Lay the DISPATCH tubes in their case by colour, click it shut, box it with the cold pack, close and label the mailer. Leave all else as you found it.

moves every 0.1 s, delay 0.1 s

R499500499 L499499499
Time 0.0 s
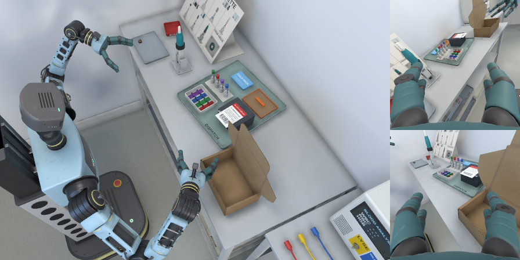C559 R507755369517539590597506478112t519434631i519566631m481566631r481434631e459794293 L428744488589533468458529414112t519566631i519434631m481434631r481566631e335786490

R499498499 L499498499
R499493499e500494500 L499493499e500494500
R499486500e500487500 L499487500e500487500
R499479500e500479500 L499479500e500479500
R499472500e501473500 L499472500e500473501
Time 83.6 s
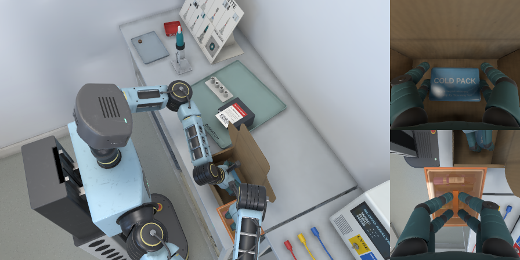C559 R541750315500600500590500543007t519490630i519513631m481513630r481489630e522720246 L544787364555580524540500408091t519554631i519446631m481445631r481555631e488729422

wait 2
Lt500510500i500490500m500532505r500469505
Lm500530505r500471505
Li500492500m500528505r500472505
Lm500527504r500473504
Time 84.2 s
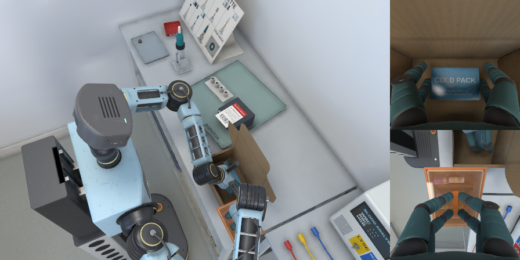C559 R541750315500600500590500543007t519490630i519513631m481513630r481489630e522720246 L543787364555580524540500408109t519563631i519438631m481445634r481556633e488729422

Lm500525504r500475504
Lm500523503r500476504
Lm500522503r500478503
Lm500520503r500479503
Lm500518502r500481502
Lm500517502r500483502
Lm500515502r500484502
Lm500514502r500486502
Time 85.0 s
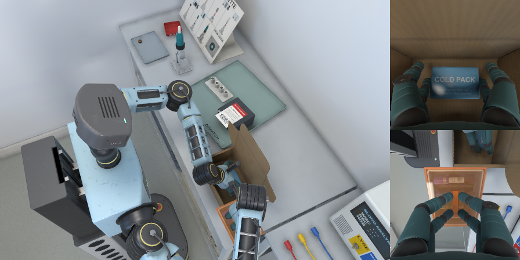C559 R541750315500600500590500543007t519490630i519513631m481513630r481489630e522721246 L543787364555580524540500408112t519564631i519436631m481444634r481557634e488729422

Lm500512501r500488501
Lm500510501r500489501
Lm500509501r500491501
Lm500507501r500492501
Lm500506501r500494501
Lm500504500r500495501
Lm500503500r500496501
Lm500501500r500498500
Lm500501500r500499500
Rt500506498i500487495 Lm500499500r500501500
Lm500498500r500502500
Lm500497500r500503500
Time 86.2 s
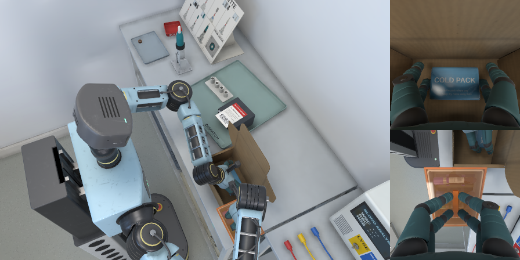C559 R541750315500600500590500543007t519489631i519513631m481513630r481489630e522720246 L544787364555580524540500408112t519564631i519436631m481442632r481558633e488729422

Lm500496499r500504499
Lm500496499r500504499
Lr500504499
Lm500498499
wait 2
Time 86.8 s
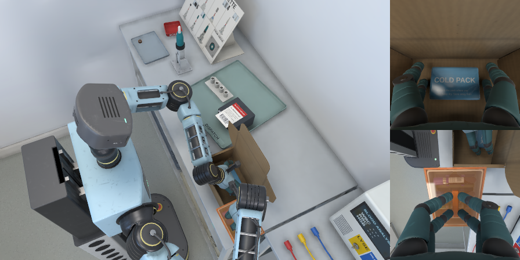C559 R541750315500600500590500543007t519489631i519512631m481513630r481489630e522720246 L544787364555580524540500408112t519564631i519436631m481436631r481564632e488729422

hold
L498492500
L497482499
L495468498
L493456498
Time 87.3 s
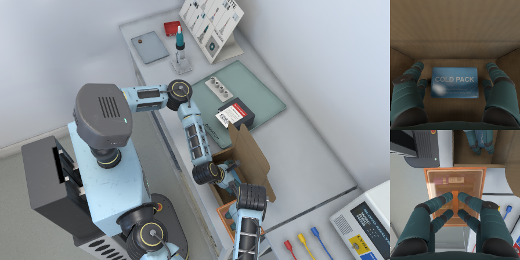C559 R541750315500600500590500543007t519489631i519512631m481513630r481489630e522720246 L543783364555580524540500408112t519564631i519436631m481436631r481564632e489727423

L491446497
L488438498500501500500
L480437501500505502500
L470439506500510503500
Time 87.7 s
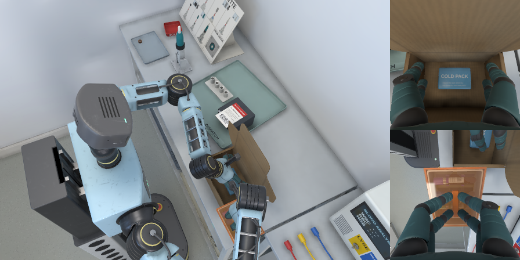C559 R541750315500600500590500543007t519489631i519512631m481513630r481489630e522720246 L540765363555580523539500408112t519564631i519436631m481436631r481564632e489719424

L458446514500517505500
L451453522500523506500
L448458530499528506500
L450462537499532506500
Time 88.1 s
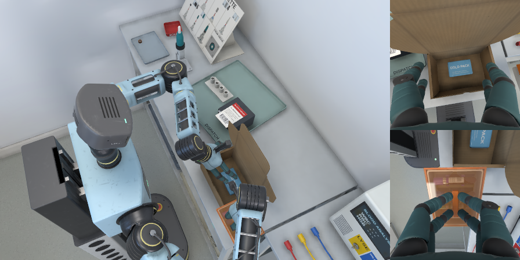C559 R541750315500600501590500543007t519489631i519512631m481513630r481489630e522720245 L527749368554583510518501402112t519564631i519436631m481436631r481564632e483713437

L458464546499536505500
L467468554499539504500
Rt500508497i500489496 L480473561498540502500
L492478566498540501500
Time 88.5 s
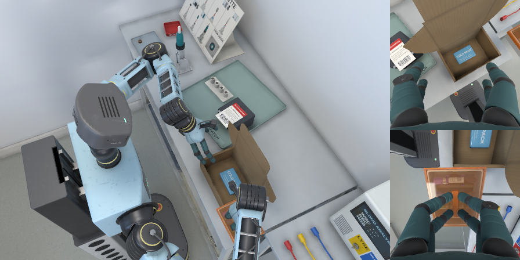C559 R541750315500600501590500543007t519489631i519513631m481513630r481489630e522720245 L516739383550586488478499402112t519564631i519436631m481436631r481564632e462713458

L506484569497538498500
L517490570497536497500
Rt500507497i500487495 L526495569496532495500
L532499566496529494500
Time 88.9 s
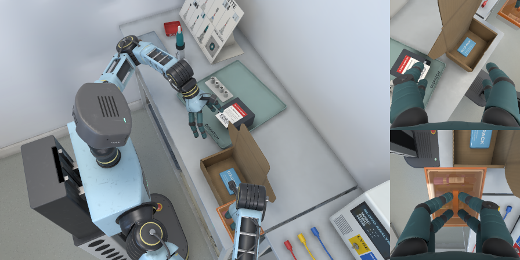C559 R540750316500600501590500543007t519490631i519513631m481513630r481489630e522720245 L519735404542584466442496419112t519564631i519436631m481436631r481564632e441717467

L537503564496526493500
L539506561497524493500
L540507557497522493500
L538508551498519494500
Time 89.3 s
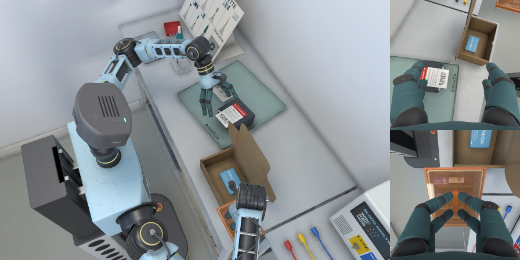C559 R541750316500600500590500543007t519490631i519513631m481513630r481489630e522720245 L531736423536580451422497438112t519564631i519436631m481436631r481564632e442720466

L532507540498515495500
L524506528499510496500
L514503516500506497500
hold
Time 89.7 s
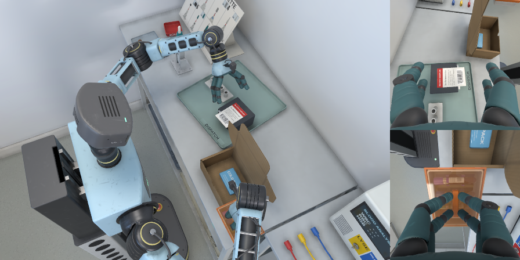C559 R541750316500600500590500543007t519490631i519513631m481513630r481489630e522720245 L540738434532576444414499449112t519564631i519436631m481436631r481564632e450722464

L501500502
hold
hold
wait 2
L499500499
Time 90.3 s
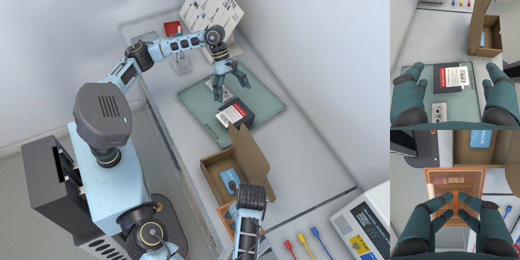C559 R541750316500600500590500543007t519490631i519513631m481513630r481489630e522720245 L541738434532577445413500450112t519564631i519436631m481436631r481564632e451722463

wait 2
B497498500
L499499499 B487494501
B474487501
B461480502
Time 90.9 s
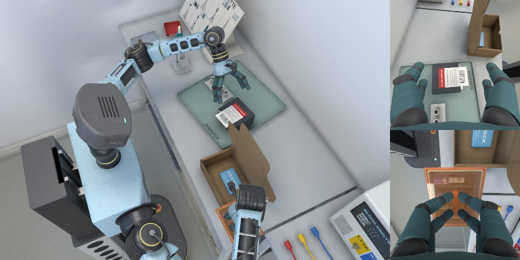C559 R538751313499600500590501543007t519490631i519513631m481513630r481489630e519720241 L538739431532577444414500450112t519564631i519436631m481436631r481564632e447722459

B452474503
B446472503
B446472503
B450474502
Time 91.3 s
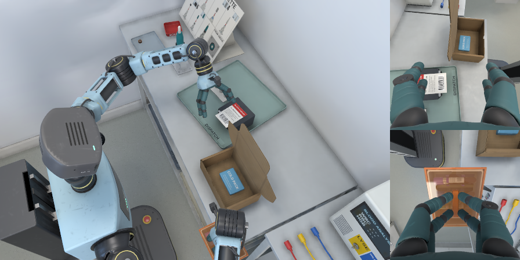C559 R522750294500600501590500543007t519490631i519513631m481513630r481489630e505720224 L521738412533577445414501449112t519564631i519436631m481436631r481564632e431722441

B459478502
B470485502
B484492501
hold
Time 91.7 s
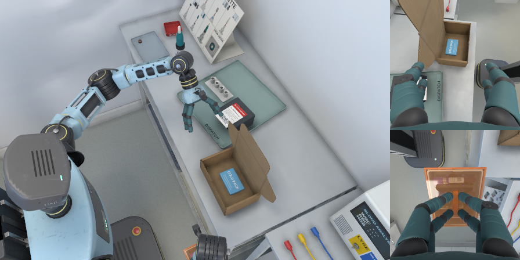C559 R513750282500600501590500544007t519490631i519513631m481513630r481489630e496721213 L511738401533577446414501449112t519564631i519436631m481436631r481564632e421722429

hold
hold
hold
hold
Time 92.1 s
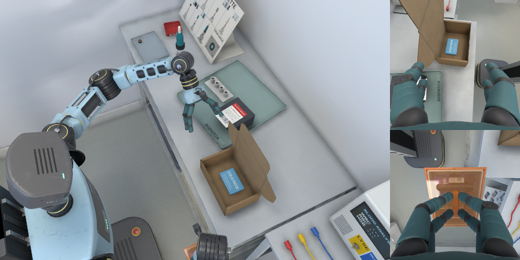C559 R514751284499600500590500544007t519490631i519513631m481513630r481489630e496720213 L513738402533577445414500449112t519564631i519436631m481436631r481564632e422722430

hold
hold
hold
hold
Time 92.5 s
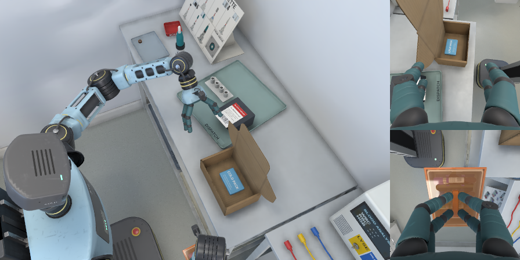C559 R513750283500600500590500544007t519490631i519513631m481513630r481489630e496720213 L512738402533577445414500449112t519564631i519436631m481436631r481564632e421722430

hold
hold
hold
hold
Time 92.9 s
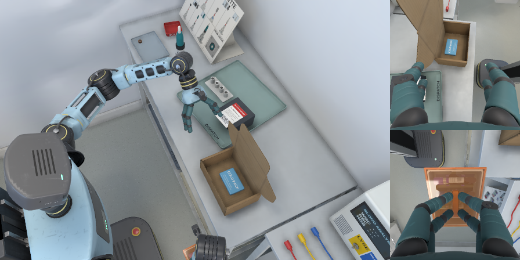C559 R513750283500600500590500544007t519490631i519513631m481513630r481489630e496720213 L512738402533577445414500449112t519564631i519436631m481436631r481564632e421722430

R501500508 Lt500490500i500511500m500511500r500491500
R504501517e513503516 Lt500489500i500512500m500512500r500489500
R509503533e523499531 Lt500489500i500511500m500512500r500490500
R514504546500501500500e528493540 Lt500490499i500511499m500511499r500491499
R518505558500501499500e531492550 Lt500490500i500511500m500511500r500491499
